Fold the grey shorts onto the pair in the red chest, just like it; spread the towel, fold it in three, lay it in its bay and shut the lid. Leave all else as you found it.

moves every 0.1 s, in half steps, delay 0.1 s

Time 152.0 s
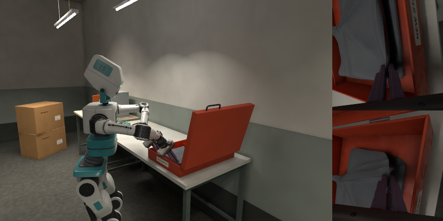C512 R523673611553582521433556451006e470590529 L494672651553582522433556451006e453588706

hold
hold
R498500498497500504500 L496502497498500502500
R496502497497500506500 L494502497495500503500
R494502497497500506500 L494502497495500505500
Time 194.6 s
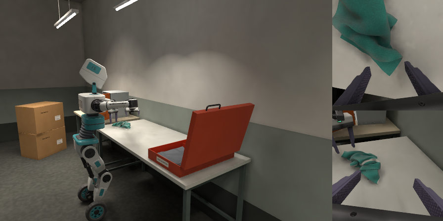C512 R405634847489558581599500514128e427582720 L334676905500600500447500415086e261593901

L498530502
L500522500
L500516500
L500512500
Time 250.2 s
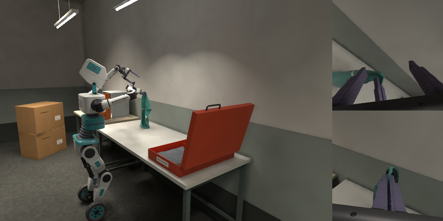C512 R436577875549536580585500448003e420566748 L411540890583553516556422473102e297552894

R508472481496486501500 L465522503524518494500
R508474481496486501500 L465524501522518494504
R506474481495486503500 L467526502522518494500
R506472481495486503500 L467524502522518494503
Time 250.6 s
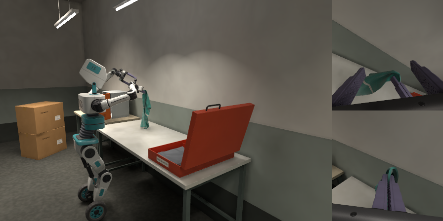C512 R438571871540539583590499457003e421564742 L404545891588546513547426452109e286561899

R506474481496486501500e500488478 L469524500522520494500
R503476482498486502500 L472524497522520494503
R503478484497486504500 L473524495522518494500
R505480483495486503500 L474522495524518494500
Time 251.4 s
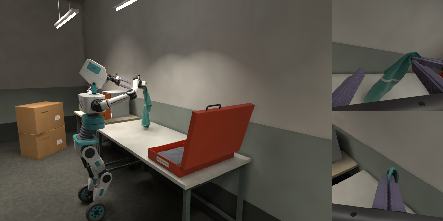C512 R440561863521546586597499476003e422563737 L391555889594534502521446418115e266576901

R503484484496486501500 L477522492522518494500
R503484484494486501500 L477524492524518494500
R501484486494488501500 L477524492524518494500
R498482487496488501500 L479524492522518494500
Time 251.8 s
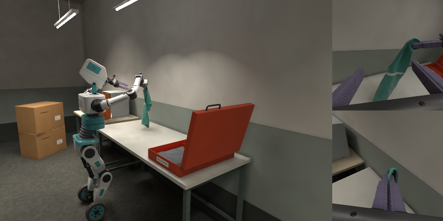C512 R441558859512550586599500486003e422562738 L386561887595529494506461408115e257582899

R499482485496488501500 L479524492522518492500
R501484486494486501500 L480526490524520494500
R501486486494486499500 L480528490524520494500
R499486485496488499500 L482526490522518492500
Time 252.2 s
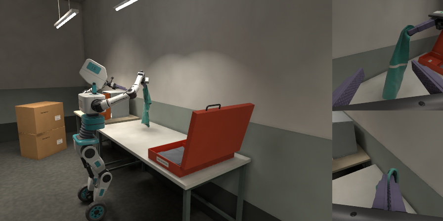C512 R441554856503553584600500496003e420560740 L381566885595526485491478403115e250585896

R499486485496488501500 L482528488522518494500
R498486487494486501500 L482528486524518494500
R498488491496488501500 L488522489519514496500
R497492493498494500500 L491516494513510496500
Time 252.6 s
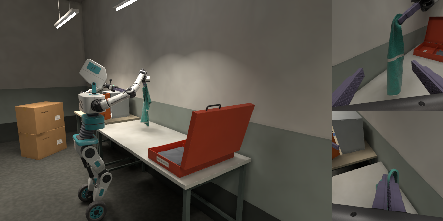C512 R440551853495557582600500506003e418558744 L377572883594524477477496403115e245587894

R499498496498496500500 L495508495507506497500
hold
R500500500
hold
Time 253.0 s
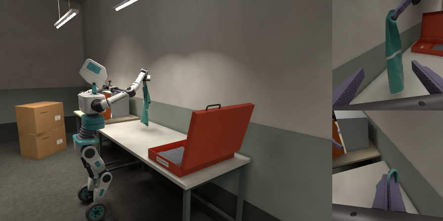C512 R440550853493557582600500509003e418557745 L376574882594524474474500404115e245588893

hold
hold
hold
hold
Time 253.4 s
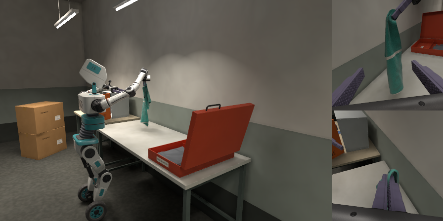C512 R440550853493557582600500508003e418557745 L376574882594524474474500404115e245588893

hold
hold
hold
hold
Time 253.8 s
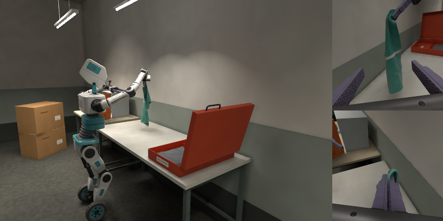C512 R440550853493557582600500508003e418557745 L376574882594524474474500404115e245588893

hold
hold
hold
hold
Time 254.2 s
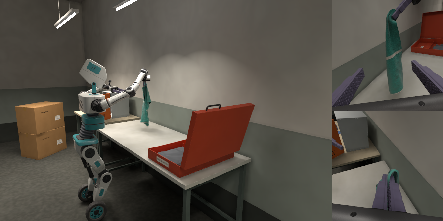C512 R440550853493557582600500508003e418557745 L376574882594524474474500404115e245588893

hold
hold
hold
hold
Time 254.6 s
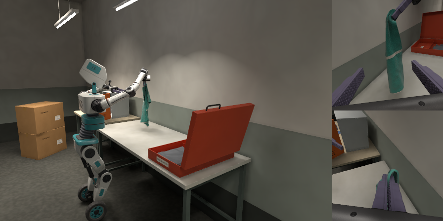C512 R440550853493557582600500508003e418557745 L376574882594524474474500404115e245588893

hold
hold
hold
hold
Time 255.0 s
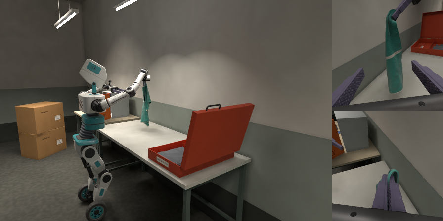C512 R440550853493557582600500508003e418557745 L376574882594524474474500404115e245588893

hold
hold
hold
hold
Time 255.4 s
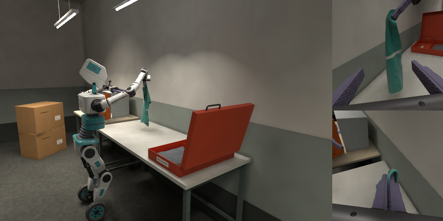C512 R440550853493557582600500508003e418557745 L376574882594524474474500404115e245588893

hold
hold
hold
hold
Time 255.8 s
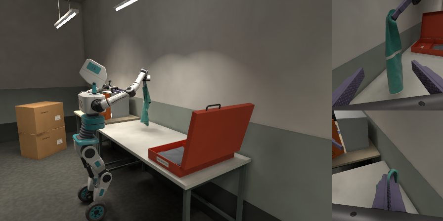C512 R440550853493557582600500508003e418557745 L376574882594524474474500404115e245588893

hold
hold
hold
hold
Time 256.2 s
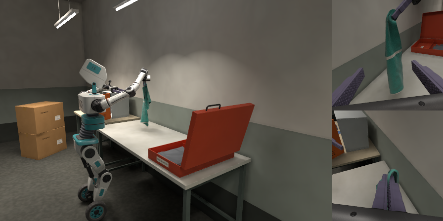C512 R440550853493557582600500508003e418557745 L376574882594524474474500404115e245588893

hold
hold
hold
hold
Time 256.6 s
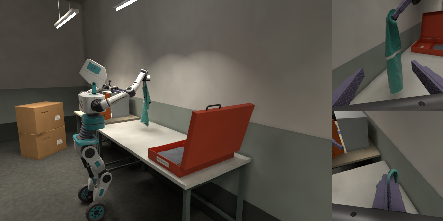C512 R440550853493557582600500508003e418557745 L376574882594524474474500404115e245588893

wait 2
R497500495497498495500
R492502490493494493500
R486504487488492488500
R485506485485490485500
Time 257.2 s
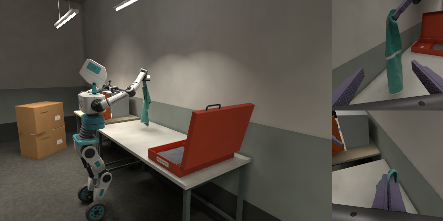C512 R439551851493561579599497511003e417556745 L376574882594524474474500404115e245588893

R485506483483488482500
R485506481483488482500
R485506481485488483500
R485506483485488483500
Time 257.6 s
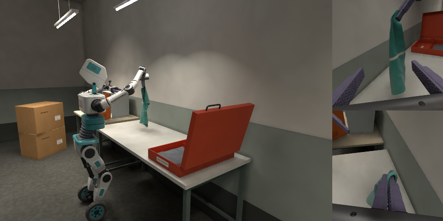C512 R436552847496571570597486521003e414551747 L376574882594524474474500404115e245588893

R485504483483488482500
R485504481483488484500
R485504481483490484500
R485506481485490483500
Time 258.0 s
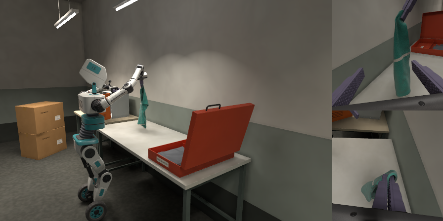C512 R433553843499579561592477531003e411547749 L376574882594524474474500404115e245588893

R485504481485488483500
R487506481483488482500
R487504483483488482500
R485504483483488482500
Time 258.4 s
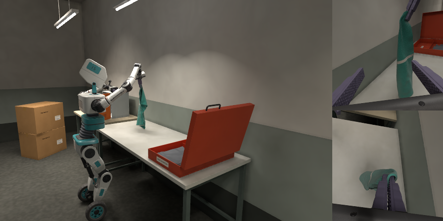C512 R430554839506586551585469542003e408544750 L376574882594524474474500404115e245588893

R485504481485490485500
R488504479485490485500
R487504481483488482500
R487504483483488482500
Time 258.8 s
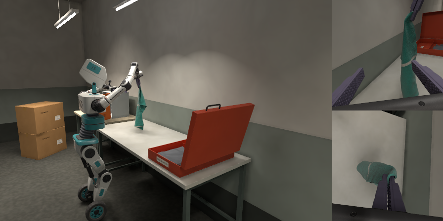C512 R427555835513590541577465553003e406542750 L376574882594524474474500404115e245588893

R487502481483488484500
R487502481485488485500
R487502481485488483500e487480491
R487502481485490483500e484476489
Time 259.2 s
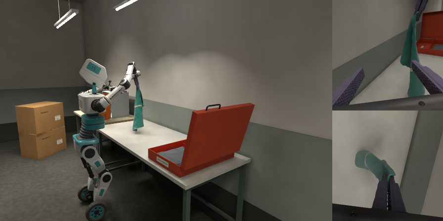C512 R424556831522593531567463564003e403538750 L376574882594524474474500404115e245587893

R489502486488492488500e485480491
R494502491491494492500e489486496
R499500494494496497500
hold
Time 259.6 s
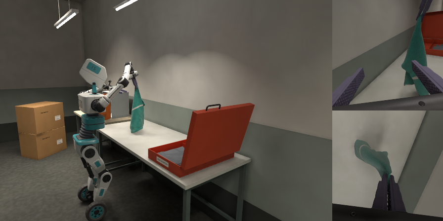C512 R422556828529593524560463571003e401535749 L376574882594524474474500404115e245587893

hold
hold
hold
hold
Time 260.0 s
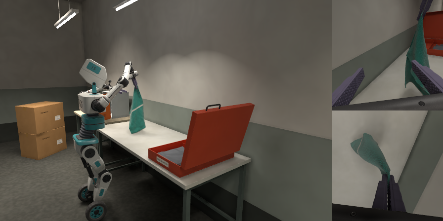C512 R422557828528593524560463571003e401535749 L376574882594524474474500404115e245587893

R498500502
hold
hold
hold
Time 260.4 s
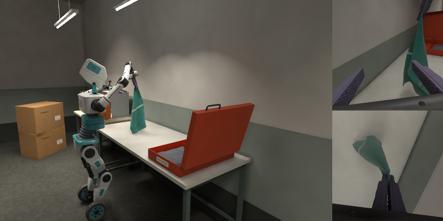C512 R422557828528593524560463571003e401535749 L376574882594524474474500404115e245587893

hold
hold
hold
hold
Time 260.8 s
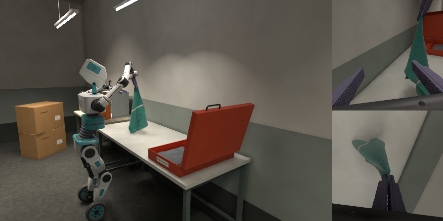C512 R422557828528593524560463571003e401535749 L376574882594524474474500404115e245587893

hold
hold
hold
hold
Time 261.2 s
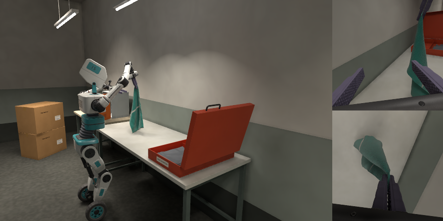C512 R422557828528593524560463571003e401535749 L376574882594524474474500404115e245587893

hold
hold
hold
hold
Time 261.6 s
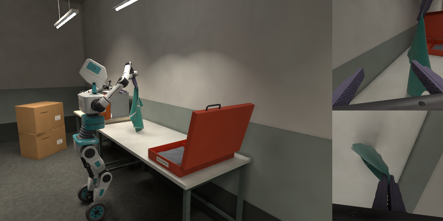C512 R422557828528593524560463571003e401535749 L376574882594524474474500404115e245587893

hold
hold
hold
hold
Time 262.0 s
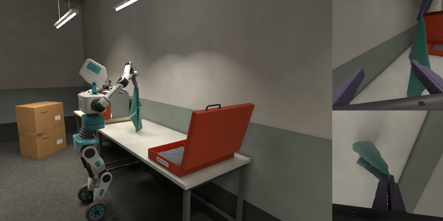C512 R422557828528593524560463571003e401535749 L376574882594524474474500404115e245587893

hold
hold
hold
hold
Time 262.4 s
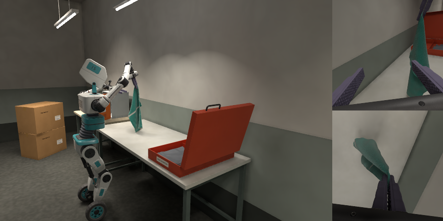C512 R422557828528593524560463571003e401535749 L376574882594524474474500404115e245587893

hold
hold
hold
hold
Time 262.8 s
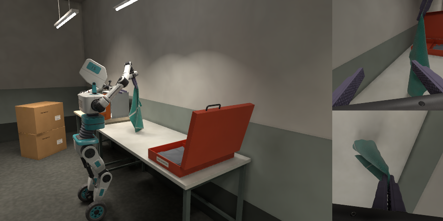C512 R422557828528593524560463571003e401535749 L376574882594524474474500404115e245587893

hold
hold
hold
hold
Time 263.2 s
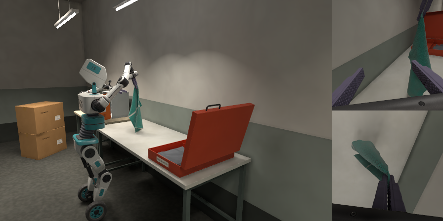C512 R422557828528593524560463571003e401535749 L376574882594524474474500404115e245587893

hold
hold
hold
hold
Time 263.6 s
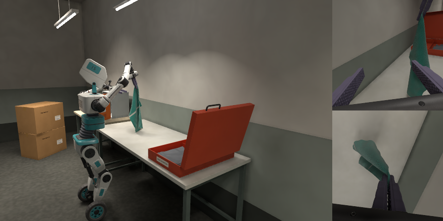C512 R422557828528593524560463571003e401535749 L376574882594524474474500404115e245587893

hold
hold
hold
hold
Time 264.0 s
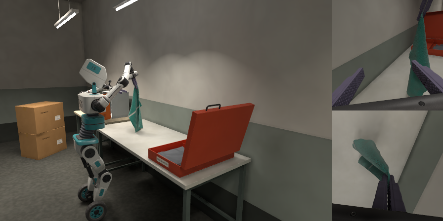C512 R422557828528593524560463571003e401535749 L376574882594524474474500404115e245587893

hold
hold
hold
hold
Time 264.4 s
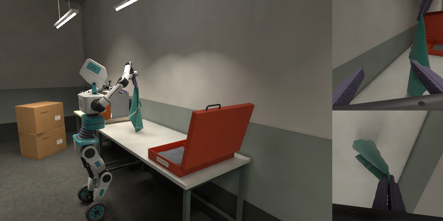C512 R422557828528593524560463571003e401535749 L376574882594524474474500404115e245587893

hold
hold
hold
hold
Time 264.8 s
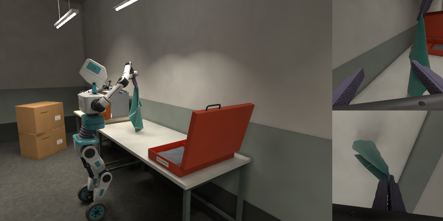C512 R422557828528593524560463571003e401535749 L376574882594524474474500404115e245587893

hold
hold
hold
hold
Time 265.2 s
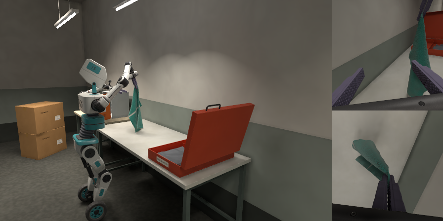C512 R422557828528593524560463571003e401535749 L376574882594524474474500404115e245587893

hold
hold
hold
hold
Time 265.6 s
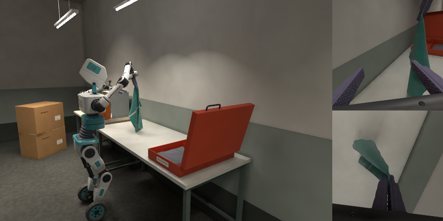C512 R422557828528593524560463571003e401535749 L376574882594524474474500404115e245587893

hold
hold
hold
hold
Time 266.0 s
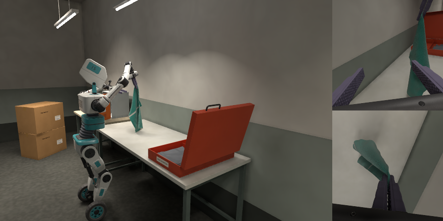C512 R422557828528593524560463571003e401535749 L376574882594524474474500404115e245587893

hold
hold
hold
hold
